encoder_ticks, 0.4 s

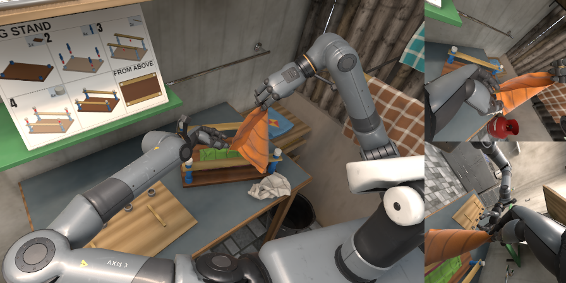R joints 61 41 -12 109 101 -94 -46, 524 -49 1235, 35 26 -90, -38 92 11, 0, tips 14 47 123, 24 53 125, 6 54 127, -13 48 121. L joints 55 91 -51 131 119 -26 69, 509 73 1121, -23 -92 -32, -93 12 34, 26, tips 16 -25 124, 25 -68 125, 6 -68 125, -15 -69 121. Torso joints 659. Base. Camera -51 303 1730, 66 -23 -71, -27 -96 7
2746,2516,1917,3286,3197,974,1521,0,14,47,123,24,53,125,6,54,127,-13,48,121,2674,3080,1469,3535,3403,1753,2837,26,16,-25,124,25,-68,125,6,-68,125,-15,-69,121,659,0,0,2048

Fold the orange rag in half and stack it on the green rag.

2746,2516,1917,3286,3197,974,1521,0,21,77,108,23,34,116,6,40,119,-12,49,121,2674,3080,1469,3535,3403,1754,2837,27,16,-26,124,25,-68,125,6,-68,125,-15,-68,120,659,0,0,2048
